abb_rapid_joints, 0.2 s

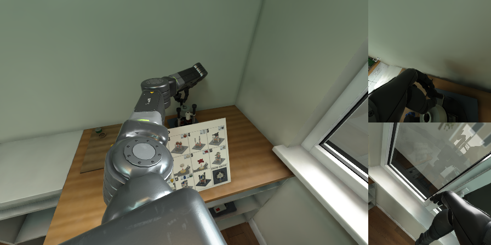R joints 107 49 -65 108 -100 103 -125, 442 -210 1308, 0 0 -100, 100 0 0, 96, tips 15 -12 123, 21 106 124, 4 106 125, -13 107 122, -28 104 102. L joints 69 71 -69 45 48 -94 102, 331 776 1007, 0 0 -100, 64 -77 0, 18, tips 15 -29 124, 24 -63 125, 6 -62 125, -10 -40 65, -22 -39 59. Torso joints 384. Base. Head 65 41. Camera 27 79 1484, 32 69 -65, 91 -42 0
T_ROB_R: MoveAbsJ [107.4,49.0,-65.5,107.7,-99.5,102.7,-125.1], vmax, fine, tool0;
T_ROB_R: g_MoveTo 96.0;
T_ROB_R: Set_thumb [15.0,-12.0,123.1];
T_ROB_R: Set_index [21.1,105.6,124.2];
T_ROB_R: Set_middle [4.0,106.3,125.3];
T_ROB_R: Set_ring [-12.5,106.7,121.6];
T_ROB_R: Set_little [-28.1,104.4,102.2];
T_ROB_L: MoveAbsJ [69.1,71.2,-69.1,44.6,48.5,-94.2,102.1], vmax, fine, tool0;
T_ROB_L: g_MoveTo 18.1;
T_ROB_L: Set_thumb [15.0,-29.5,123.8];
T_ROB_L: Set_index [24.2,-63.1,125.5];
T_ROB_L: Set_middle [6.0,-62.0,125.1];
T_ROB_L: Set_ring [-9.9,-40.4,64.8];
T_ROB_L: Set_little [-21.5,-38.8,58.5];
Set_torso [383.7];
Set_base [0.0,0.0,0.0];
Set_head [65.1,40.8];

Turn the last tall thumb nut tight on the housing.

T_ROB_R: MoveAbsJ [107.3,49.1,-65.4,107.8,-99.5,102.7,-125.1], vmax, fine, tool0;
T_ROB_L: MoveAbsJ [68.3,72.6,-69.1,47.1,48.9,-93.0,100.7], vmax, fine, tool0;
T_ROB_L: g_MoveTo 2.3;
T_ROB_L: Set_thumb [17.2,-50.7,117.0];
T_ROB_L: Set_index [22.0,-50.2,121.7];
T_ROB_L: Set_middle [5.5,-51.8,120.9];
T_ROB_L: Set_ring [-9.9,-40.4,61.8];
T_ROB_L: Set_little [-20.5,-39.8,55.5];
Set_base [-0.1,-0.2,0.0];
